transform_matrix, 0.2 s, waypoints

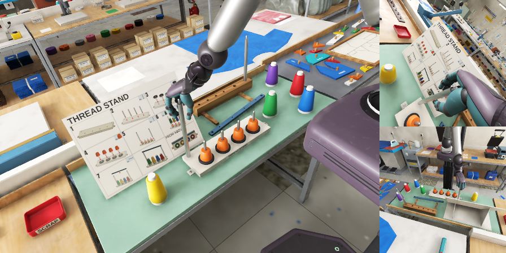R 478 309 218, -1 -1 -100, 80 60 -1, 30, tips 15 24 125, 23 69 125, 7 69 126, -10 41 66, -21 39 59. Base. Camera -110 528 690, 71 -29 -64, -46 -88 -11
matrix: -0.604 0.797 -0.006 0.478 0.797 0.604 -0.009 0.309 -0.004 -0.010 -1.000 0.218; gripper: 0.030; thumb: 0.015 0.024 0.125; index: 0.023 0.069 0.125; middle: 0.007 0.069 0.126; ring: -0.010 0.041 0.066; little: -0.021 0.039 0.059
base: 0.000 0.000 0.000

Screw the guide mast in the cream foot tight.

matrix: -0.821 0.571 -0.010 0.478 0.571 0.821 -0.001 0.311 0.008 -0.006 -1.000 0.221
